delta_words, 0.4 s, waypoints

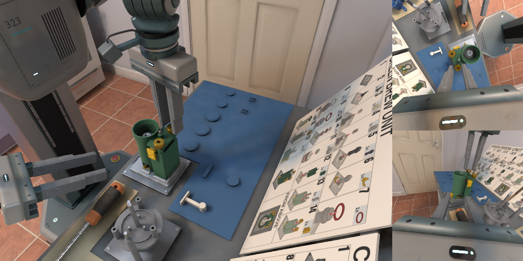R -229 439 354, 76 34 55, 59 0 -81, 46. L -69 385 420, 0 100 0, -73 0 68, 27. Camera 538, -3 70 72, 100 4 0

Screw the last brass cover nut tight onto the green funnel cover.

R right 0 L right 1 down 5 away 1 tipaway 0 close 13
